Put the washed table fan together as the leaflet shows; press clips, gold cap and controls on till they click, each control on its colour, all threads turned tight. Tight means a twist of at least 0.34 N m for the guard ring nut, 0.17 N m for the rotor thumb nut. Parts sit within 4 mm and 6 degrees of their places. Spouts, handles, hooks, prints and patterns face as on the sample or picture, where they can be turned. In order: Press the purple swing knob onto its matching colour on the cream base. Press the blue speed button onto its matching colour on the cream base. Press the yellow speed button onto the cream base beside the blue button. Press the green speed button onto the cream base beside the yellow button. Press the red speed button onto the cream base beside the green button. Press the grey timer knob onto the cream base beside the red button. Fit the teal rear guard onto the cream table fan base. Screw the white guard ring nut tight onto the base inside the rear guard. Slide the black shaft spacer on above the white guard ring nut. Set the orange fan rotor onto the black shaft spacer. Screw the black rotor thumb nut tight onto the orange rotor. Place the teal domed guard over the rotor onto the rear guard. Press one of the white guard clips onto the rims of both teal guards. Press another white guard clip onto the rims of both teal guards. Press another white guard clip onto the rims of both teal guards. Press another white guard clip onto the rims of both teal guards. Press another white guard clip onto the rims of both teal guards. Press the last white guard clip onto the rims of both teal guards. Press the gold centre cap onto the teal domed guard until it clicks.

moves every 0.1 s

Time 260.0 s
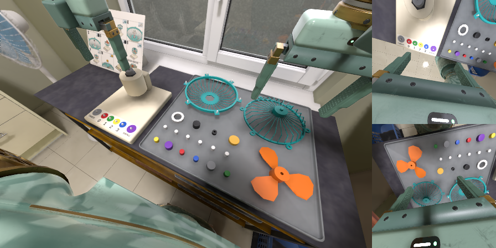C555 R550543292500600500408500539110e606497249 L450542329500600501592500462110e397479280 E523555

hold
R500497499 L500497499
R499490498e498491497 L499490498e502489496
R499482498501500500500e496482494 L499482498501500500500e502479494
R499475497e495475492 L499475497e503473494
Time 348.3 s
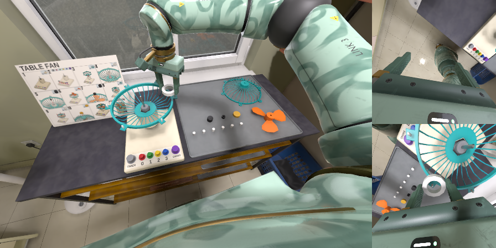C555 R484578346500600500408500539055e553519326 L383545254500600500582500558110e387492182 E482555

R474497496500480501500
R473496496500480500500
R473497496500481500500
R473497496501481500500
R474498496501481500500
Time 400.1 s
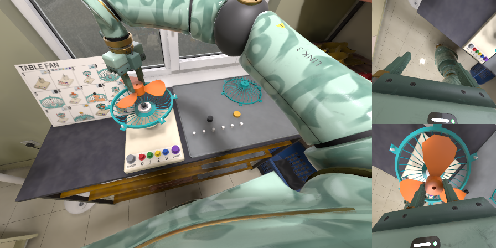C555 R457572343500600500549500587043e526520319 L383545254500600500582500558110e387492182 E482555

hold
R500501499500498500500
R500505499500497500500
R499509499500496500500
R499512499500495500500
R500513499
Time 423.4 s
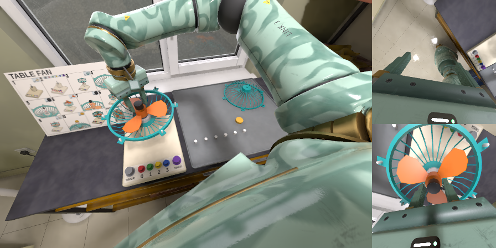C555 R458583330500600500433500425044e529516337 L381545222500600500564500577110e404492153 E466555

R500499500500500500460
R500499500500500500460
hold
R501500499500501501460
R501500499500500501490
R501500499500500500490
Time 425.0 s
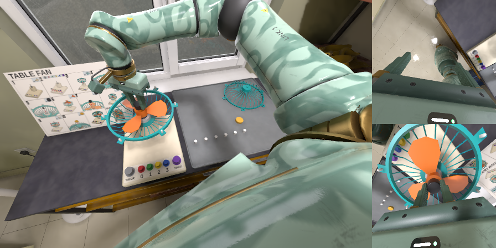C555 R458583330500600500410500543030e529521338 L382544222500600500564500577110e404491153 E466555

R500501499499556500500
R499501499499556500500
R499501499499556500500
R499501499499556500500
R499501499499556500500
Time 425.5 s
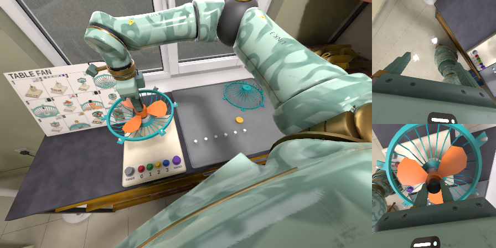C555 R458583330500600501486499599030e529524339 L382544222500600500564500577110e404491153 E466555

R499501499499555500500
R499501500499555500500
R499501500499556501500
R499501500499556501500
R499501500499556501500
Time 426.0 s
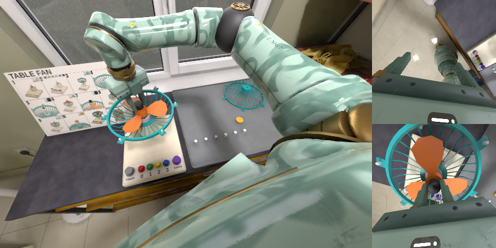C555 R458583330501600501575499566030e529528339 L382544222500600500564500577110e404491153 E466555

R499501500499556501500e500516501
R499501500499556501500
R499501500500555501500
R500501500500556501500
R500501501500556501500
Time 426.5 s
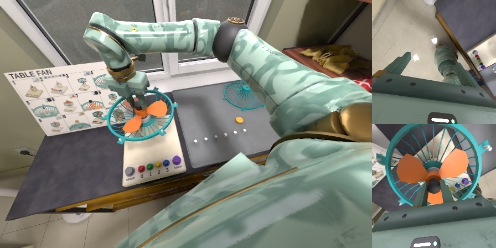C555 R458583330501600500596499474030e529535339 L382545222500600500564500577110e404492153 E466555

R500500501500555501500
R500500501500555501500
R500500500500555501500
R500500500501555501500
R501500500501555501500
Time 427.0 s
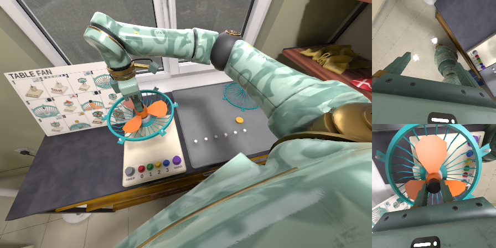C555 R458584330501600499531499405030e528541339 L382545222500600500564500577110e404492153 E466555

R501500500501555501500
R501500500501551500500e498516498
R501500500501533500500
R501500500501513500500
hold
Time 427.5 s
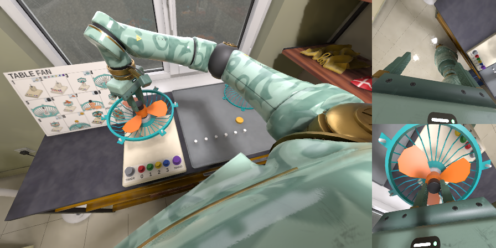C555 R458583330500600499463499407030e528546338 L382544222500600500564500577110e404491153 E466555

hold
R501500500501500500514
hold
hold
hold
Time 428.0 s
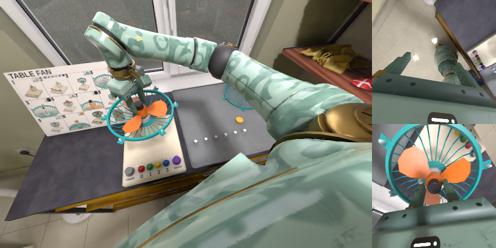C555 R458583330500600500462500407044e528546338 L382544222500600500564500577110e404491153 E466555

R500500499500496500500
R500500499500477500500
R500499500500456500500
R501499500501444500500
R501499500501443500500
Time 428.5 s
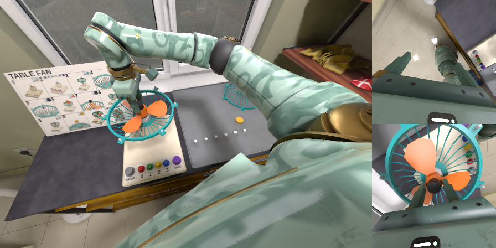C555 R458583330500600500514500401044e529542339 L382544222500600500564500577110e404491153 E466555

R500499499500443500500
R500499500500443500500
R500500500500443500500
R501500499500443500500
R501499499500443500500
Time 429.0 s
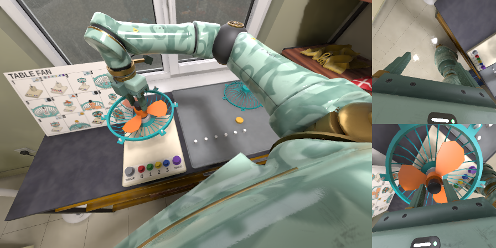C555 R458583330500600500592500461044e529535339 L382544222500600500564500577110e404491153 E466555

R501499500500443500500
R500499500500443500500
R500499500500443501500
R500500500500443501500
R501500500500443500500e499493499
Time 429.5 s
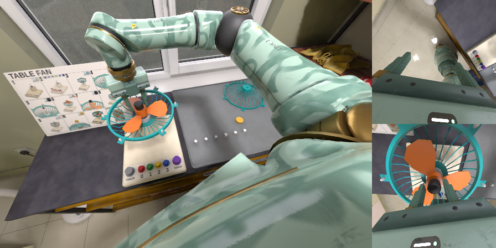C555 R458583330500600500581500559044e530529339 L382544222500600500564500577110e404491153 E466555

R500499500501443500500
R500499499500443500500
R500500499500443500500
R500499500500443501500
R501499500500442501500
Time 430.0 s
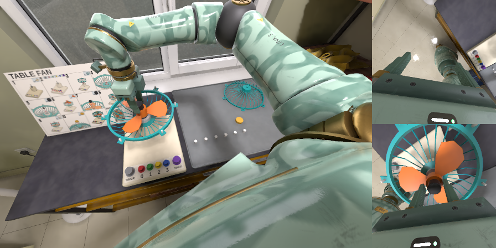C555 R458584330500600500492500600044e529525339 L382545222500600500564500577110e404492153 E466555

R501499500500442500500
R500500500500443500500
R500500500500444500500
R500500499500443500500
R501499499500442500500
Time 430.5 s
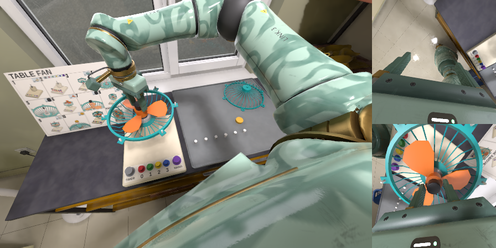C555 R458584330500600500411500545044e529520338 L382545222500600500564500577110e404492153 E466555

R500499500500443500500
R500499500500443500500
R500500500500442500500
R501500500500446500500
R501499500500466500500
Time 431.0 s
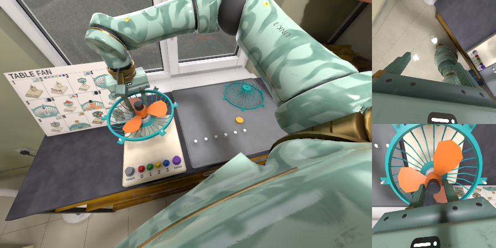C555 R458584330500600500415500448044e529517337 L382545222500600500564500577110e404492153 E466555

hold
R500499499500498500500
R500500499500500500460
R500500500500500500460
R501500500500500500465
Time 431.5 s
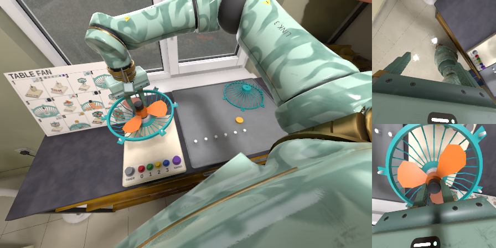C555 R458584330500600500422500438031e529517337 L381545222500600500564500577110e404492153 E466555

hold
hold
hold
R500501499500504501500
R500501499500523500500e501507502
R500501499500544500500
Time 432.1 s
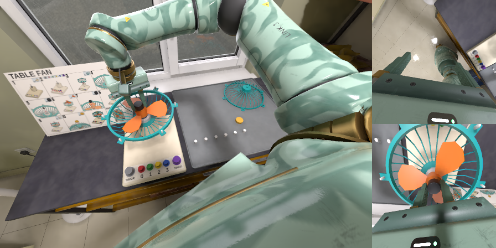C555 R458584330500600500410500455031e529517337 L381545222500600500564500577110e404492153 E466555

R500501499500555501500
R500501499500558500500
R500501499500558500500
R500501499500558500500
R500501499500558500500
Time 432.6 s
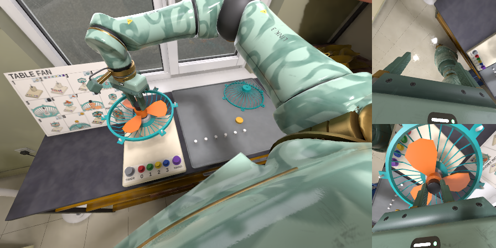C555 R458584330500600500416500554031e529521338 L381545222500600500564500577110e404492153 E466555

R500501499500557500500
R500501499500557500500
R500501500500558500500
R500501500500558500500
R500501500500559500500
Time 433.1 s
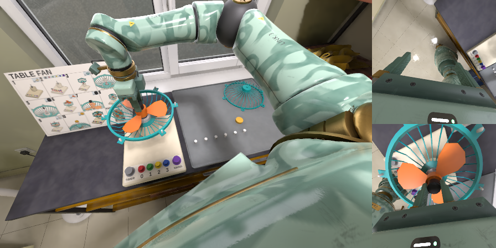C555 R458584330500600500501500600031e529524339 L382545222500600500564500577110e404492153 E466555

R500501500500558500500
R500501500500558500500
R500501500500558500500e501515502
R500500500500558500500
R500500500500558500500
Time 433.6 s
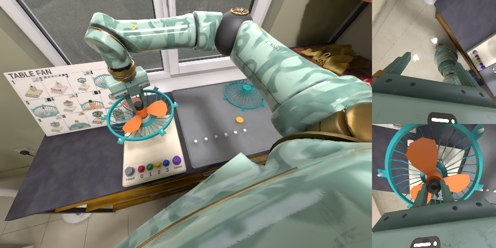C555 R458584330500600500587500550031e530530339 L382544222500600500564500577110e404491153 E466555

R500500500500558500500
R500500500500558500500
R500500500500557500500
R500500500500557500500
R500500500500557500500
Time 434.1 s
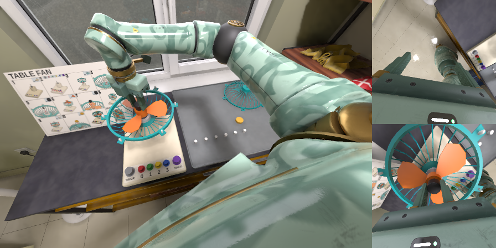C555 R458584330500600500588500452031e529535340 L382544222500600500564500577110e404491153 E466555

R500500500500558501500
R500500500500558501500
R500500500499557500500
R500500500500557500500
R500500500500557500500
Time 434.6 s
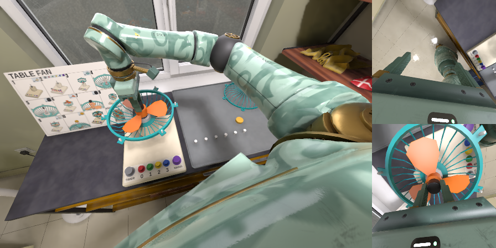C555 R458584330501600500503500400031e528542339 L382544222500600500564500577110e404491153 E466555

R500500500500554501500
R500500500500534501500
R500500500500513500500
hold
hold
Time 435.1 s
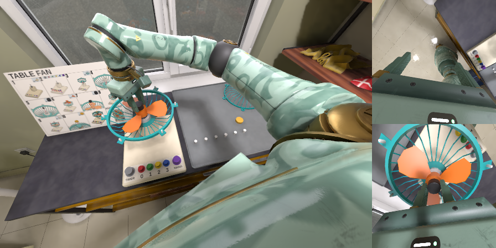C555 R458584330500600500463500407031e528545339 L382544222500600500564500577110e404491153 E466555

R500500500500500501513
hold
R501499500500500500500
hold
R500499499500496500500
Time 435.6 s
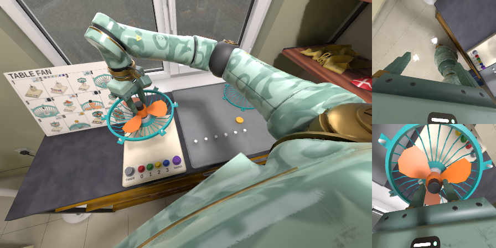C555 R458584330500600500463500407044e528545339 L382544222500600500564500577110e404491153 E466555

R500500499500479500500
R500500499500460500500
R501500500500450500500e502491501
R500499500500449500500
R500499500500448500500
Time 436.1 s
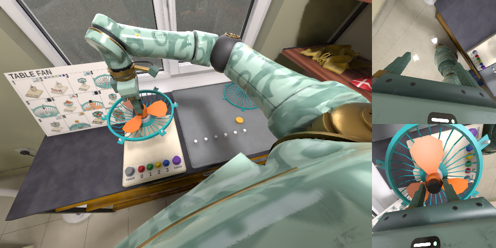C555 R458584330500600500536500407044e529541339 L381545222500600500564500577110e404492153 E466555

R500500500500448500500
R501500500500448501500
R501499500500448501500
R501499499501448500500
R500499499501448500500
